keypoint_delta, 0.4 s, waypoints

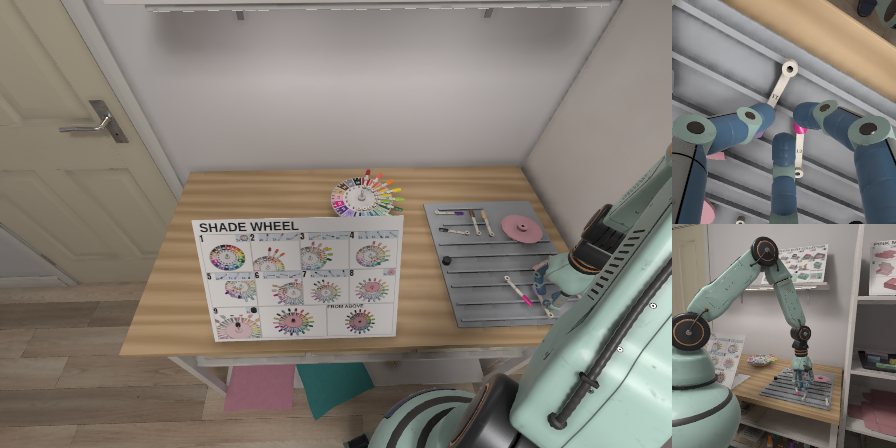R 498 674 324, 8 100 0, -100 8 0, 16, tips 0 -16 147, 14 8 147, -14 8 147. Base. Camera 741, 0 78 63, 100 0 0

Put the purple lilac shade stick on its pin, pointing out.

R506514494507499503498501497i500500500m500500500 B500500500
